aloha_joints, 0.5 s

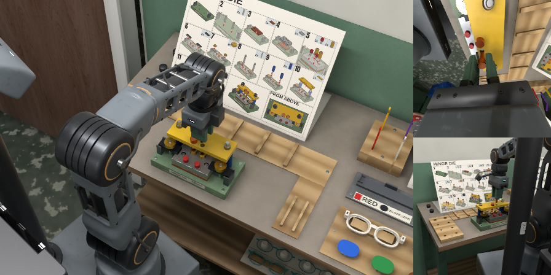R joints -10 -10 124 0 66 87, 357 52 148, 0 0 -100, 98 22 0, 16. Torso joints 360. Base. Camera -248 -487 1152, 47 41 -78, 67 -74 1
[-0.172, -0.182, 2.167, 0.002, 1.160, 1.522, 0.18, 0.360, 0.000, 0.000, 0.000]

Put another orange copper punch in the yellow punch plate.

[-0.171, -0.177, 2.189, -0.008, 1.128, 1.525, 0.00, 0.360, 0.000, 0.000, 0.000]
